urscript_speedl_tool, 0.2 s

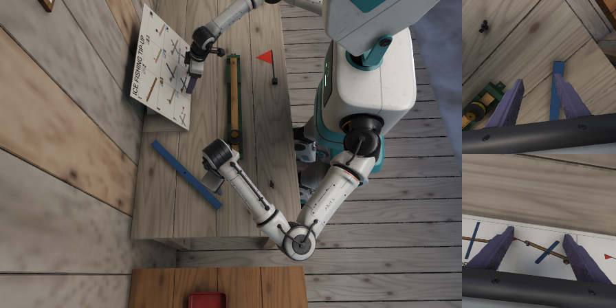R -215 1032 765, -34 94 0, 1 0 -100, 89. L -58 938 282, 1 100 0, -56 1 -83, 56. Base. Camera 1074, -4 92 38, 100 4 0

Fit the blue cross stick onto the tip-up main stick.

speedl(in_tool([0.000, 0.000, 0.000, 0.00, 0.00, 0.00]), a=5) # right
rq_move(77) # right
speedl(in_tool([-0.230, -0.020, 0.060, -0.03, 0.01, 0.25]), a=5) # left
rq_move(144) # left
set_base([0.000, 0.000, 0.00])
